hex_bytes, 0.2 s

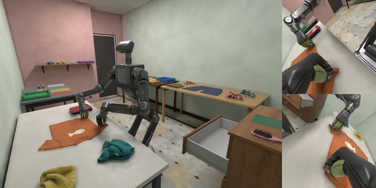R -552 574 1249, -1 100 -1, 61 0 -79, 0, tips 16 40 124, 21 52 126, 4 49 125, -13 47 121, -28 49 110. L -332 572 1075, -1 100 -1, 61 0 -80, 0, tips 14 -38 126, 21 -52 126, 4 -53 127, -13 -48 122, -28 -49 110. Base. Camera 1370, -1 27 96, 100 2 0

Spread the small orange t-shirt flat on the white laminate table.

8257FE792800800800FFF8008008008008008008008008008008008008008008007E6805741800800800FFF800800800800800800800800800800800800800800800800800800
